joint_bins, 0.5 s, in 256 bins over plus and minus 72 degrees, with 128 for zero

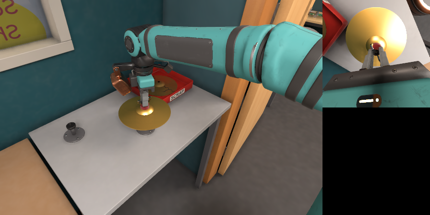R joints 23 3 100 0 77 -68, 633 -243 143, 0 0 -100, -70 71 0, 17. Camera 329 241 587, 33 -69 -64, -89 -45 2

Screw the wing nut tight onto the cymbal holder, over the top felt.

128 128 128 127 128 223 0
